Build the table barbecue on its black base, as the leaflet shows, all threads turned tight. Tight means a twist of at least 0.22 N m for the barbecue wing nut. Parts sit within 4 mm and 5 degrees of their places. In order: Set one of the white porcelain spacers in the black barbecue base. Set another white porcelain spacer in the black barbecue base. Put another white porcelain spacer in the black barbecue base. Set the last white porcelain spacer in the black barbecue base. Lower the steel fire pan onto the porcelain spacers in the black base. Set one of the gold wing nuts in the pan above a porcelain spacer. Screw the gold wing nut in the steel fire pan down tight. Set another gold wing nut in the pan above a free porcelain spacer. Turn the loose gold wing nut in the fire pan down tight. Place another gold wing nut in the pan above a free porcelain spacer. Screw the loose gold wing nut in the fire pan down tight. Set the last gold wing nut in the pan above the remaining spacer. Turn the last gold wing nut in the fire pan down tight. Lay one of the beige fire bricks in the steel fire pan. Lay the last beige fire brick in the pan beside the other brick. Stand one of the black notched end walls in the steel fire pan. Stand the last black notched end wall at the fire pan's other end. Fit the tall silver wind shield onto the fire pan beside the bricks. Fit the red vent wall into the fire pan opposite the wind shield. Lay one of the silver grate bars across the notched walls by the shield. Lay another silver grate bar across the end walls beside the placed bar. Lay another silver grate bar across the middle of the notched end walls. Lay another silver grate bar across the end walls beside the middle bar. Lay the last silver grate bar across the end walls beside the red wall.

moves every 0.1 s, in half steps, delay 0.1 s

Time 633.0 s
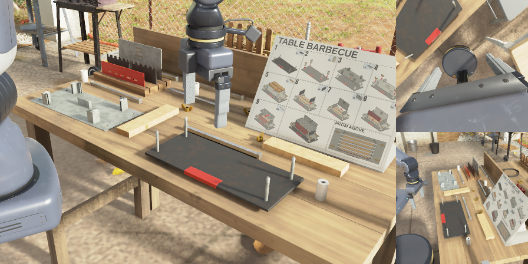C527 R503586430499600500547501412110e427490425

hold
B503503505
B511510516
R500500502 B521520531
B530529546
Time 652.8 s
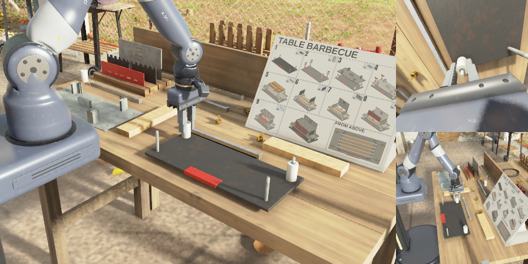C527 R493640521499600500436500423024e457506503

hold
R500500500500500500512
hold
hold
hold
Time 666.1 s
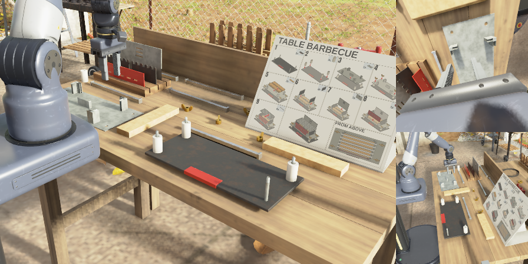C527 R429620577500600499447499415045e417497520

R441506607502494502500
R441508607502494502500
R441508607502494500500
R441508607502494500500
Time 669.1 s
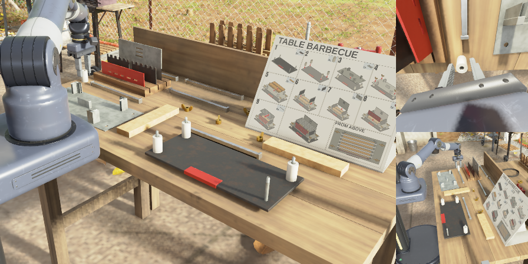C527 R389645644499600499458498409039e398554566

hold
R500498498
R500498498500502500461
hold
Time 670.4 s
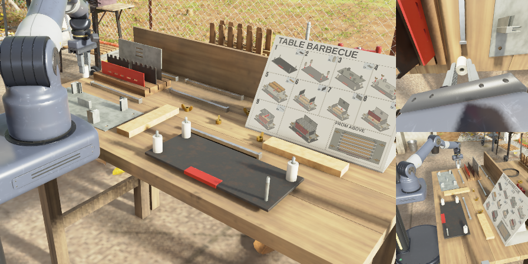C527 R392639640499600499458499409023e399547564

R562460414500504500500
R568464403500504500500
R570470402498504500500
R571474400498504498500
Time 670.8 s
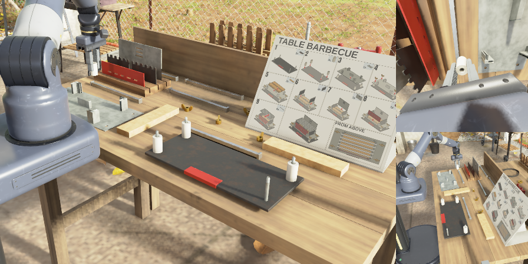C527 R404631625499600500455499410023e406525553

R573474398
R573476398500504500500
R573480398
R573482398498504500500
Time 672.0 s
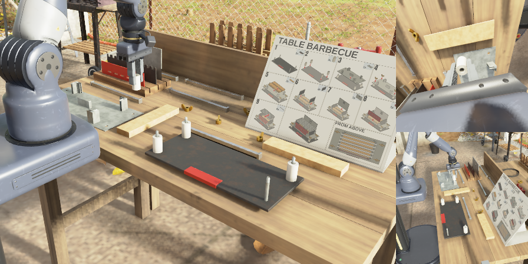C527 R454619557499600500448500415023e426495512

R575488398498504500500
R574490400498504500500
R574490400498504500500
R574492400498504500500
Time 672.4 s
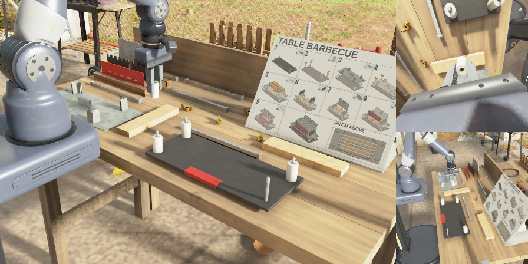C527 R471617535499600500445500416023e430492501

R575492398
R574492400498504498500
R576492401
R576494401498504500500
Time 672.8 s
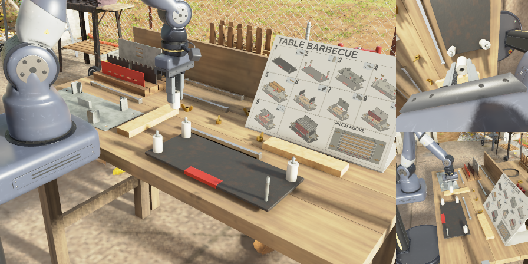C527 R487615513499600500443500418023e435492492

R576494401
R577496399500504500500
R577496399
R576498401498504498500
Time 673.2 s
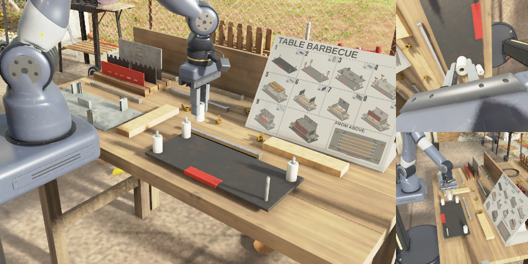C527 R504614492499600501440500420023e443495484

R577498399
R577500399498504500500
R574502400
R577504399498504500500
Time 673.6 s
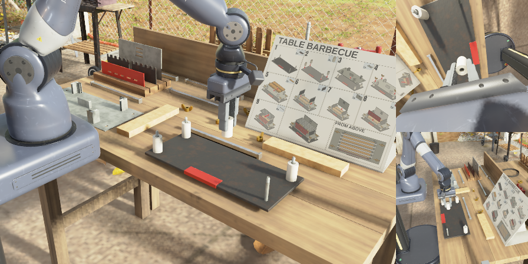C527 R518614473499600501439500421023e454500476

R574506402
R566512411500504500500
R556516423
R536520452498502498500
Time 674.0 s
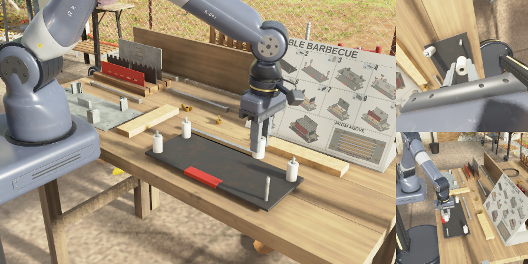C527 R535617449499600501436500423023e465510466

R517522477
R505514495
R500504500
hold
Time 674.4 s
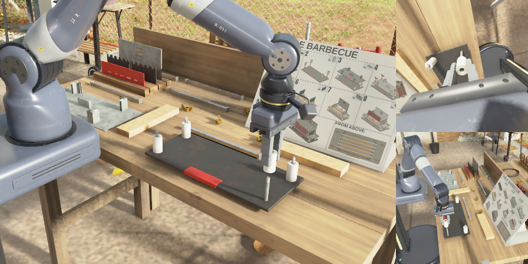C527 R539620444500600500436500423023e470515462

hold
hold
hold
R497500504
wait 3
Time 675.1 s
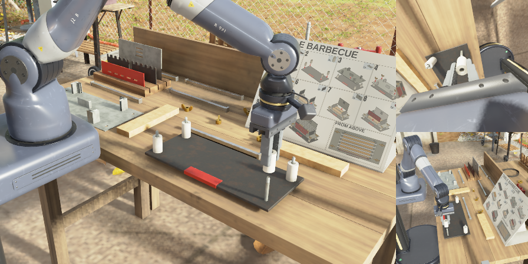C527 R539621445500600500436500423023e470515462

R498512502502500500500
R500526502
R500526500
R498518500
R498510502
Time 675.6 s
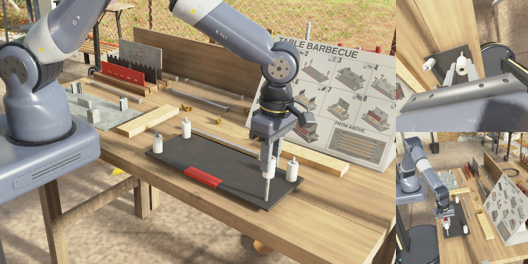C527 R539625445499600501436500423023e472517461

hold
hold
hold
R498518500
R498540502
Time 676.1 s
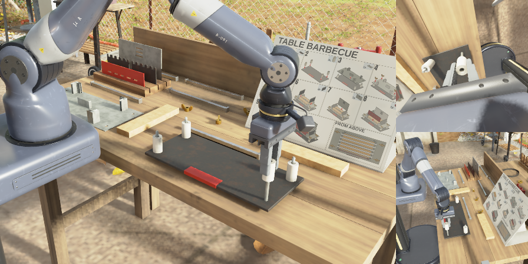C527 R539626445499600501436500423023e473518461

R498552502
R498554502
R498542502
R498526502
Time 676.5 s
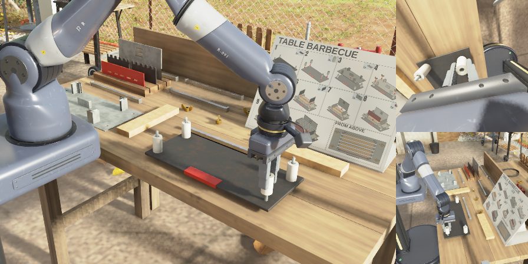C527 R539637445500600501436500423023e476523460

R498512502
hold
hold
R498498502500500500513
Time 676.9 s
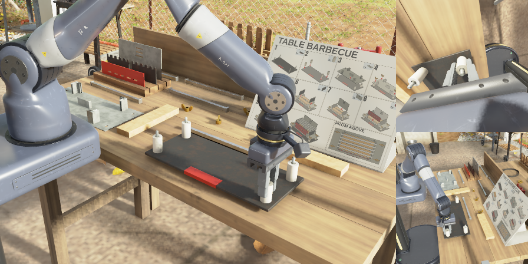C527 R539641445499600501436500423023e478525460

hold
hold
R498498500
hold
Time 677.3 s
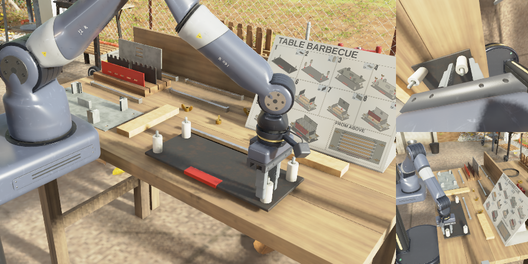C527 R539641445499600501436500423036e478525460

hold
hold
R500472500
R500448500
R495438503
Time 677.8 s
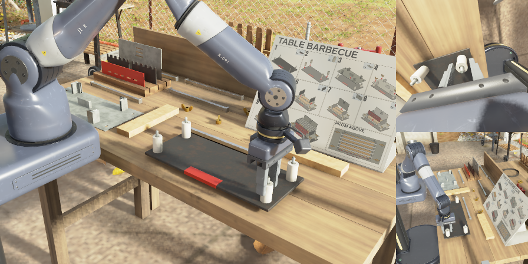C527 R539637445500600501436500423036e477524460

R490440508500500500494
R477446522
R462458539
R441466560
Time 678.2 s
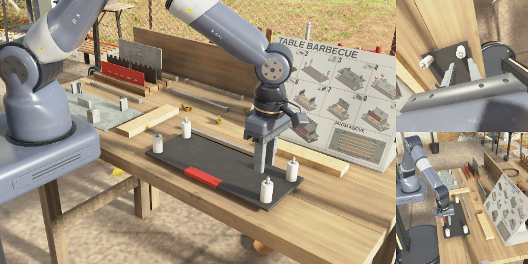C527 R536625448500600501436500423030e471516463

R426472575
R418478584500498500500
R416484586
R414488587
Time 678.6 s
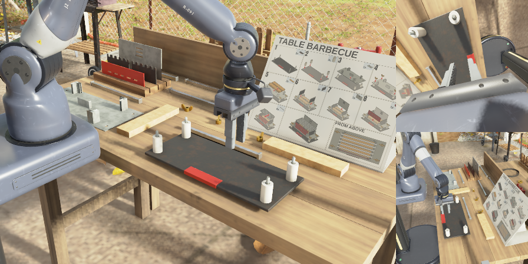C527 R520619465500600500436500423030e459504471

R414492585
R416496586
R416498586502498502500
R416498587
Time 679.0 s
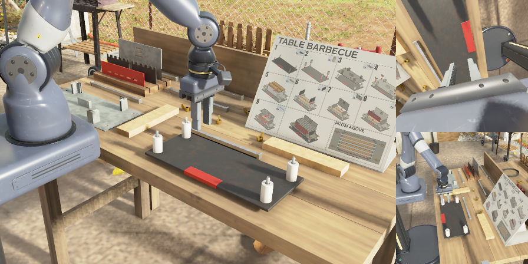C527 R501618484500600500437500423030e446496480

R416500587
R416502587
R418502586500498500500
R418504586
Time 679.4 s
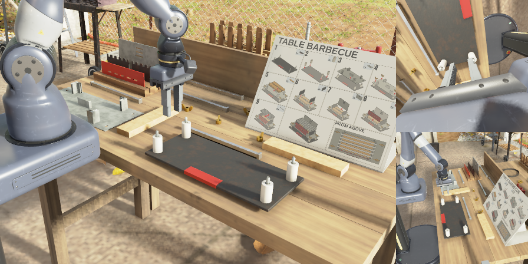C527 R482618503499600500437499422030e435491486

R416504587
R416506587
R416508587
R418508588502498502500
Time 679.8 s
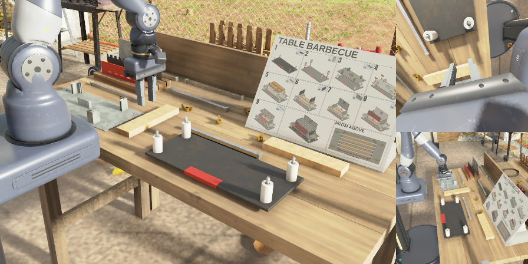C527 R463619521500600499438499422030e426490492

R417508590
R417510590
R418512588
R418512588502498500500
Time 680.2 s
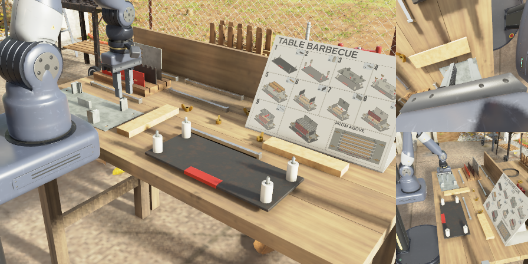C527 R444621540500600499438499421030e421490501

R417514590
R417516590
R417518590
R418520588502498502500
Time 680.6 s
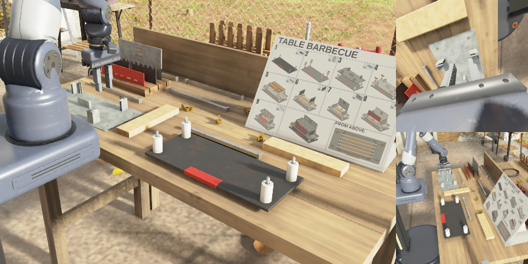C527 R426624559500600499439499421030e416494513

R418522588
R425526579
R436530569
R459532545
